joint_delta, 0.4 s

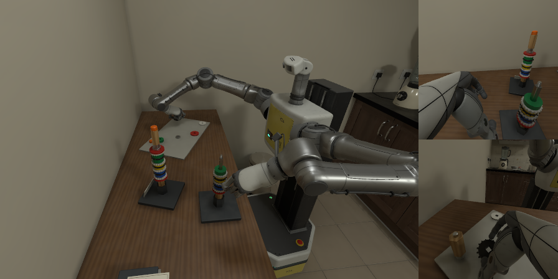R joints 95 59 -116 69 118 -110 -138, 585 -537 58, -13 -49 -86, -97 25 0, 27, tips 15 21 123, 17 80 124, 7 48 68, -11 47 60. L joints 90 119 -85 118 -63 43 -148, 479 371 230, 8 -49 -87, -99 -16 0, 32, tips 14 -17 123, 16 -84 124, 7 -47 80, -11 -43 71. Torso joints 563. Base. Camera 691 834 710, -21 -83 -52, -97 23 2

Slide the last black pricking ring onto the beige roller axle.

R546489515516650476687485t501514496i502486495m500500501r500500500 L500500501500500501501499t500501500i500500499m500500500r500500500 B500500500
